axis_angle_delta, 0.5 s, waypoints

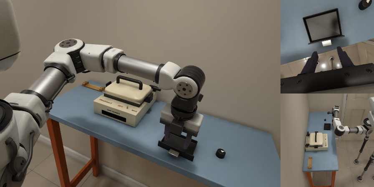R 612 -252 85, 16 -1 -99, -7 -100 0, 54. Base. Camera 178 -291 471, 81 34 -48, 42 -90 8

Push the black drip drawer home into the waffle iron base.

position: 1.2 0.0 -6.8; rotation: -0.46 -0.40 0.79 0.2
base: 0.0 0.0 0.0
